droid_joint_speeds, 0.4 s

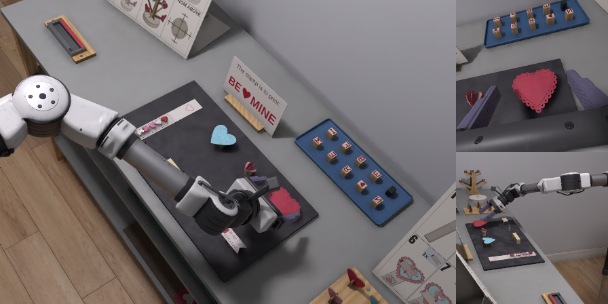R joints -9 92 111 81 144 59 -94, 930 -296 77, 81 -6 -58, -7 -100 1, 99. Torso joints 628. Base. Camera 420 -573 1040, 43 37 -82, 74 -66 9

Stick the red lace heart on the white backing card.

[0.14, -0.14, 0.02, -0.43, -0.01, -0.22, 0.15, 0.13, 0.000, 0.000, 0.000, 0.000]
